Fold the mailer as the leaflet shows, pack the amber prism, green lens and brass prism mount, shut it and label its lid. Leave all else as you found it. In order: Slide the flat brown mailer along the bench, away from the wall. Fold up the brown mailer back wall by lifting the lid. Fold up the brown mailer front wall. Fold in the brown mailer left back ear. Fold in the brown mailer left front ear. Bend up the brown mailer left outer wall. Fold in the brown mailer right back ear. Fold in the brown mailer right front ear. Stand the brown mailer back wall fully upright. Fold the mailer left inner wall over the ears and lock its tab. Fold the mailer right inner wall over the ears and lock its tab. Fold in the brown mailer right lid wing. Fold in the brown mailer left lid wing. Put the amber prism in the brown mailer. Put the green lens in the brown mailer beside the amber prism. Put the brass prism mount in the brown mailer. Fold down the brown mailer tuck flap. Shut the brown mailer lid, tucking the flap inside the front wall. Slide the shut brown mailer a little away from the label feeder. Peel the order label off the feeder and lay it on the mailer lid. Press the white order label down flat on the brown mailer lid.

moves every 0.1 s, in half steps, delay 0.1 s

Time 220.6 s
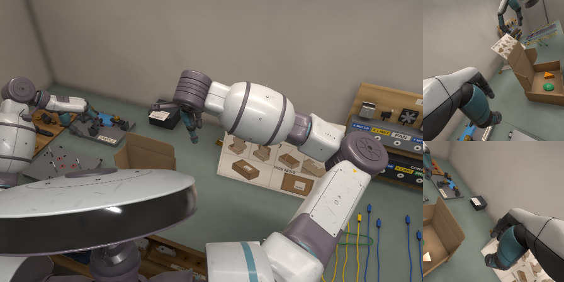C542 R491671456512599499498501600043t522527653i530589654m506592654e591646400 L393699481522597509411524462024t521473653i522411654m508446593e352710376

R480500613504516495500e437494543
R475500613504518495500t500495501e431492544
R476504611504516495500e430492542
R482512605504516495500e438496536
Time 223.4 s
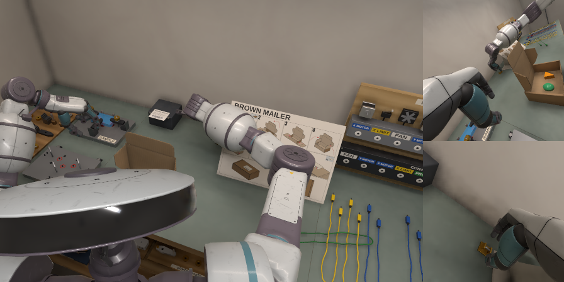C542 R515739522524597493551493586047t521524653i530591654m506591655e560674413 L393699481522597509411524462024t521473653i522411654m508446593e352710376

R500542500
R499530498e495508499
R500512500
hold
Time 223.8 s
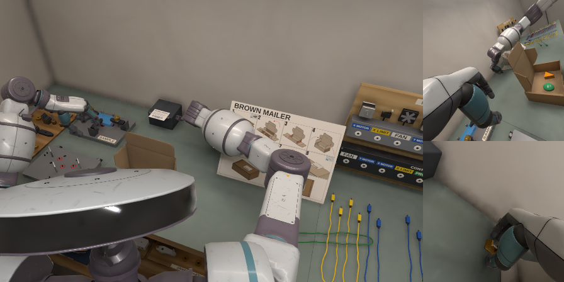C542 R515745522524597493552493585046t521525653i530591654m506591655e558676413 L393699481522597509411524462024t521473653i522411654m508446593e352710376

hold
hold
Rt501504500i500497500m500496500
Rt501505500i500495500m500495500
Rm500495500
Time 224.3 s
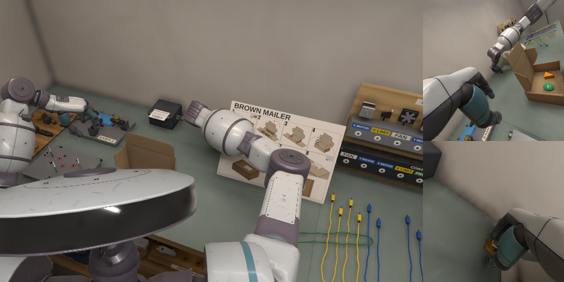C542 R514745522524597493552493585044t520525653i530590655m506589655e558676413 L393699481523597509411524462024t521473653i522411654m508446593e352710376

R503508501t501505500i500495500m500495500
Rt501505500i500495500m500495500
Ri500495500m500495500
Rt501506500i500495500m500495500
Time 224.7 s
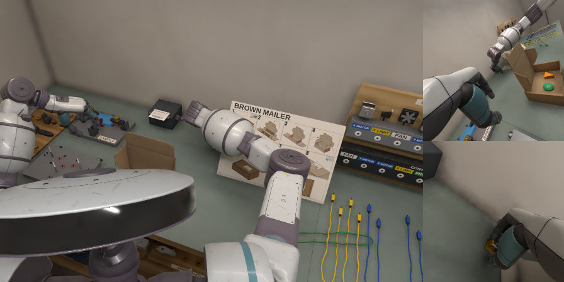C542 R514745522524597493552493585035t520528653i530583655m506583655e558676413 L393699481523597509411524462024t521473653i522411654m508446593e352710376

Ri500495500m500495500
Rt502506500i500495500m500495500
Rt502507500i500495500m500495500
Rt502507500i500495500m500495500
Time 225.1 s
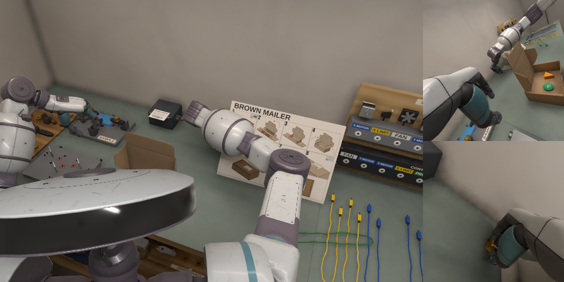C542 R514745522524597493552493585026t520531654i530577655m506577655e558676413 L393699481523597509411524462024t521473653i522411654m508446593e352710376

Rt502507500i500495500m500495500
Rt502508500i500495500m500494500
Rt502508500i500495500m500494500
Rt502509499i500494499m500500499
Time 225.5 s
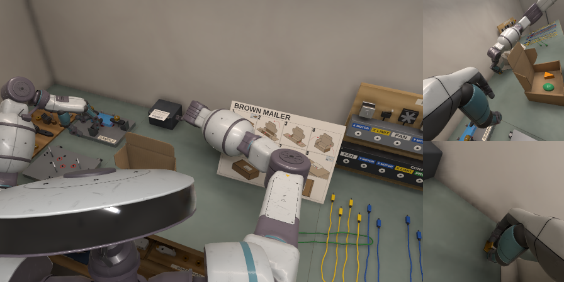C542 R514745522524597493552493585016t520536654i530572655m506572655e558676413 L393699481523597509411524462024t521473653i522411654m508446593e352710376

Rt502510499i500499499
Rt502507499i500497499m500497499
Rt503510497i500493498m500494499
Rt503514496i500489497m500492498
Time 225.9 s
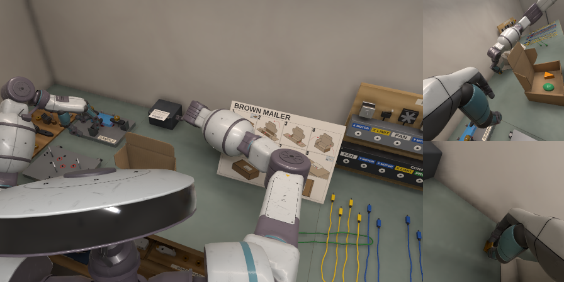C542 R514745522524597493552493585011t519540654i530571655m506571655e558676413 L393699481523597509411524462024t521473653i522411654m508446593e352710376

Rt504516495i500488496m500492497
R500502500
R500488500
R500470500
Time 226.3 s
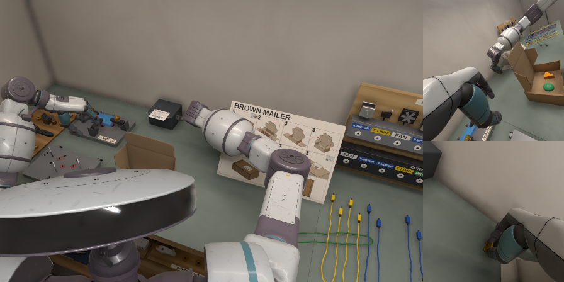C542 R515744522524597493552493585008t519540654i530569655m506569655e558676413 L393699481522597509411524462024t521473653i522411654m508446593e352710376

R503448501
R500434500
R499428498m501496498e512464505
R499446498
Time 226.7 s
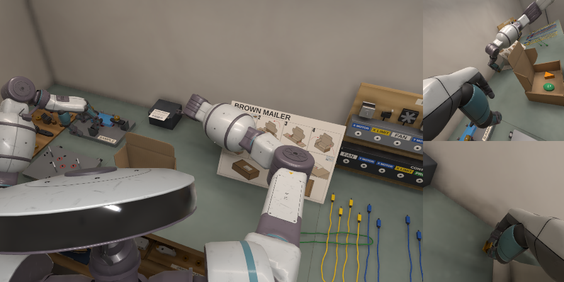C542 R515733522524597494552492585008t520541654i530569655m506568654e561671414 L393699481522597509411524462024t521473653i522411654m508446593e352710376

R500472500
hold
R501500502
hold
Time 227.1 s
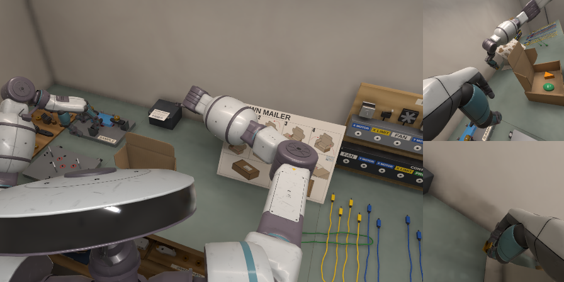C542 R515728522525597494552493585008t520541654i530569655m506568654e561669414 L393699481522597509411524462024t521473653i522411654m508446593e352710376

R490480490500494500500
R468444472500482500500
R454416460500474500500e534464492
R449408455498470501500e533458493
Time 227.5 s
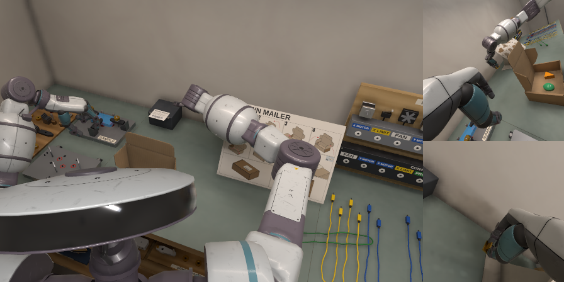C542 R510721519525597496544492589008t520541654i530569655m506568654e566665413 L393699481523597509411524462024t521473653i522411654m508446593e352710376

R449410455498470501500e528460496
R447412456498472501500e523464496
R448410458498472501500e517462497
R447408456498470501500e512460498
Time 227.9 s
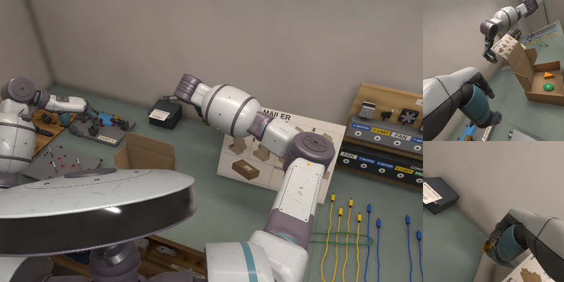C542 R500702510525597501524492597007t520541654i530569655m506568654e571657412 L393699481523597509411524462024t521473653i522411654m508446593e352710376

R449408455498470501500e511460499
R451412454498472501500e507462500
R453416451498472501500e508464498
R457426441497470499500e513470495
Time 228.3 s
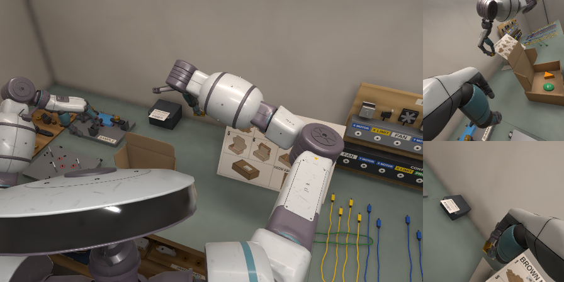C542 R489683501525597507503492600007t521541654i530569655m506568654e573649411 L393699481523597509411524462024t521473653i522411654m508446593e352710376

R465442430500470500500e524478489
R476462417498472501500e534488483
R486474407498472501500e543494475
R490488395498472501500e548500470
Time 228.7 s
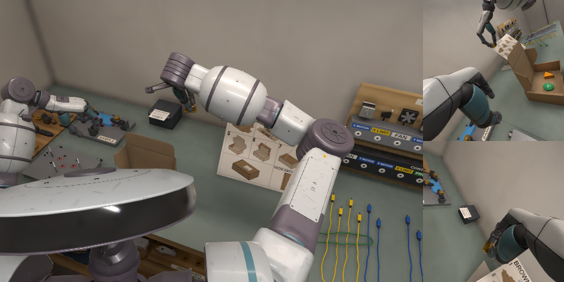C542 R483672485523597512482492598007t521541654i530569655m506568654e580645408 L393699481523597509411524462024t521473653i522411654m508446593e352710376

R492500389498470501500t502516495m500497499e553506467
R493502387497470499500e548504468
R489502389497472499500e541504472
R481498391498472501500e533502477
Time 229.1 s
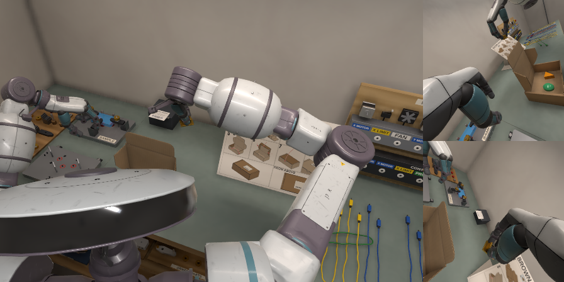C542 R481671462520596517461492592008t520541653i530569655m506568655e590646401 L393699481523597509411524462024t521473653i522411654m508446593e352710376

R472504391496472500500e522504485
R465502395496470500500e509500492
R459504401497470499500
R456512410497472499500
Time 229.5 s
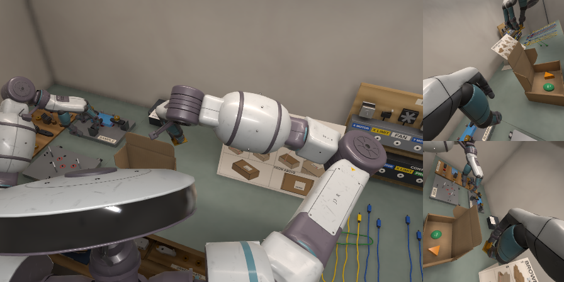C542 R474671437516596521441492580008t520541653i530569655m506568655e593647399 L393699481523597509411524462024t521473653i522411654m508446593e352710376

R454522427497472499500
R455538450498470501500
R458558478497470502500e494534501
R460576507498472501500e496544500
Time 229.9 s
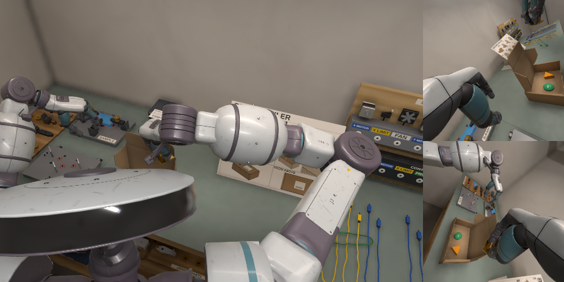C542 R465677426512596524427493568008t520541653i530569655m506568655e590651401 L393699481523597509411524462024t521473653i522411654m508446593e352710376

R459588526498472501500e493552500
R460598535498470501500e492558498
R460598539498470501500e489556497
R461600541500470500500e486554499
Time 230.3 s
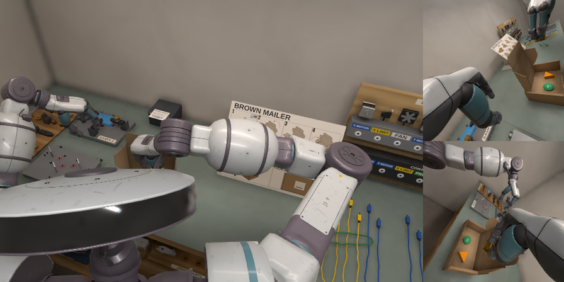C542 R457695432508597524414494551008t520541653i530569655m506568655e588662401 L393699481522597509411524462024t521473653i522411654m508446593e352710376

R460598539501470502500e482550501
R460600539501472502500e479548503
R468578532501478502500e481536504
R485540518
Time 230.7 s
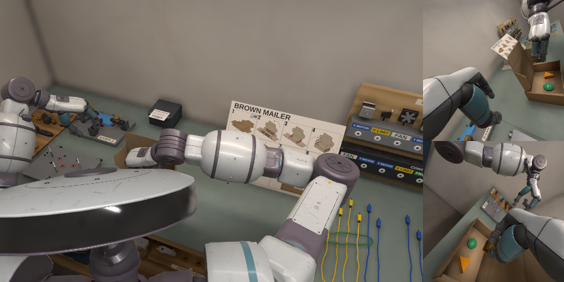C542 R448716439503597525406494532008t520541653i530569655m506568655e584671402 L393699481522597509411524462024t521473653i522411654m508446593e352710376

hold
hold
hold
R508522523
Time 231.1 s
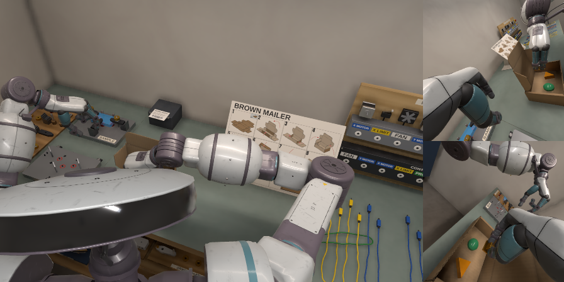C542 R447718441501597526405493530008t520541653i530569655m506568655e584672402 L393699481522597509411524462024t521473653i522411654m508446593e352710376

R518546543500498500500
R517568538
R509574520
R503576505e497534490
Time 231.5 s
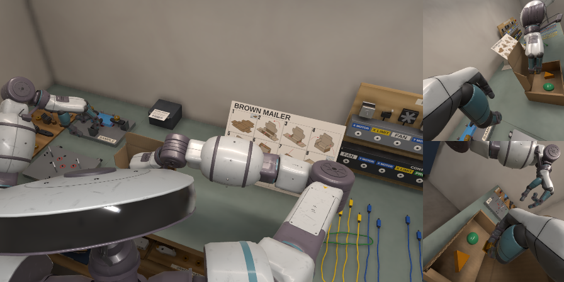C542 R450729447501597525405493529008t520541653i530569655m506568655e584677399 L393699481522597509411524462024t521473653i522411654m508446593e352710376

R500570500e497530490
R500554500i499489495
R500536500t502512497i499491497m500497499
R500518500t501504499i500497499m500499499
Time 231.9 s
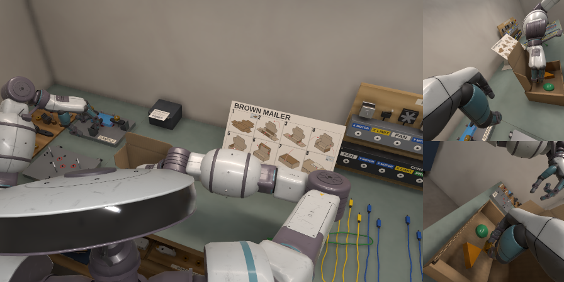C542 R450743448501597526405493529008t520541653i530569654m506568655e584683398 L393699481522597509411524462024t521473653i522411654m508446593e352710376

Rt500499500i500501500m500501500
hold
Rt500499500i500501500m500501500
Ri500501500m500501500
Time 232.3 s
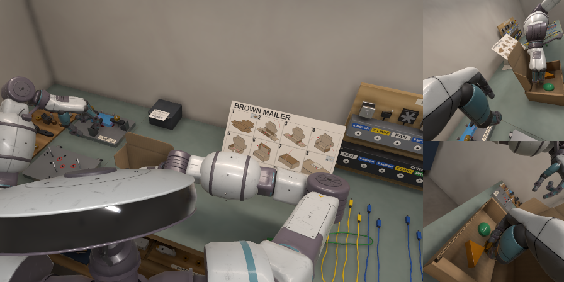C542 R450743448501597526405493529011t520539654i530571655m506570655e584683397 L393699481522597509411524462024t521473653i522411654m508446593e352710376

Rt501497500i500503500m500503500
Rt501493500i500509500m500508500
Rt502490500i500511500m500512500
Rt501493500i500508500
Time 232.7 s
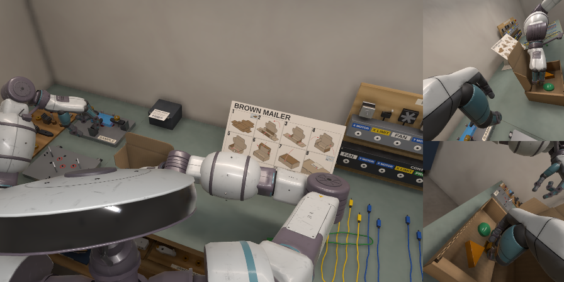C542 R450743448501597526405493529025t521533654i530579655m506577655e584683397 L393699481522597509411524462024t521473653i522411654m508446593e352710376

Rt501498500
Rt500502500
Rt500503500
Rt500503500
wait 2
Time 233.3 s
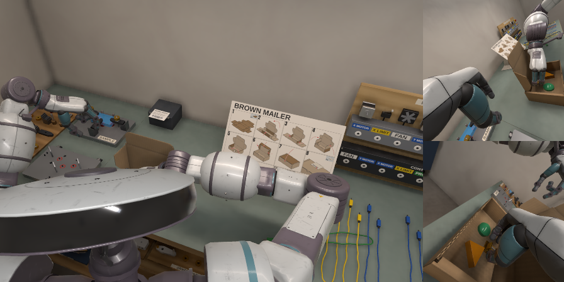C542 R450743448501597526405493529029t522533654i530582655m506583655e584683397 L393699481522597509411524462024t521473653i522411654m508446593e352710376

R502482499498500501500
R502464499
R502444499
R501436497
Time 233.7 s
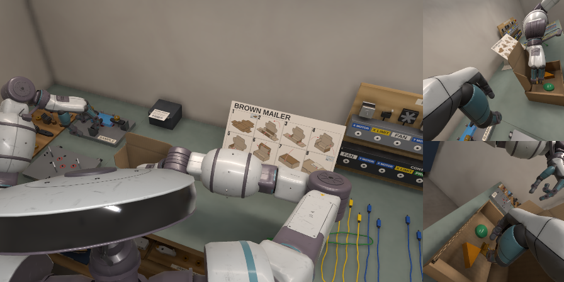C542 R450737447500597525405493529028t522534654i530582655m506583655e585680398 L393699481522597509411524462024t521473653i522411654m508446593e352710376

R498428497e502460512
R495428491e501458513
R489434472
R484446456
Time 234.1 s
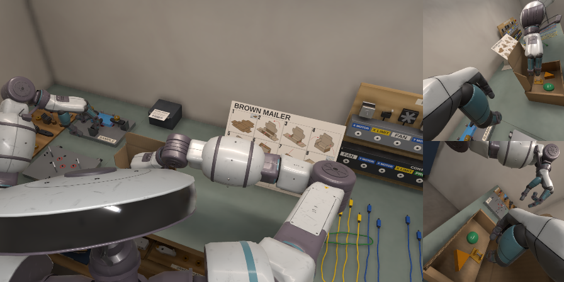C542 R449722445500597525405493529028t522534654i530582655m506583655e585673400 L393699481522597509411524462024t521473653i522411654m508446593e352710376

R487468466
hold
R500500500
hold
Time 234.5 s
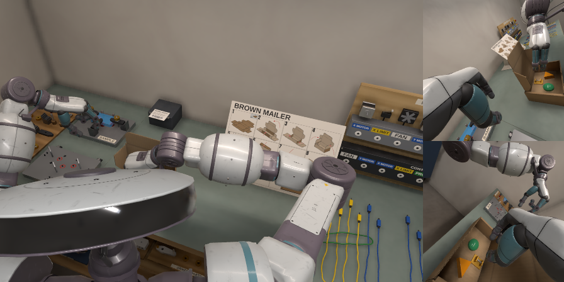C542 R447718440501597525405493529028t522534654i530582655m506583655e584672401 L393699481522597509411524462024t521473653i522411654m508446593e352710376

hold
hold
hold
B498503498
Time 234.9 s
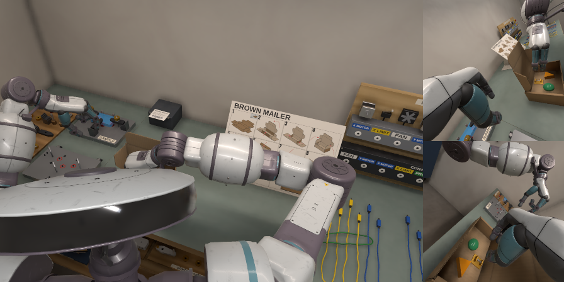C542 R447718440501597525405493529028t522534654i530582655m506583655e584672401 L393699481522597509411524462024t521473653i522411654m508446593e352710376

B496507495
B494511492
B492515490
B490519488
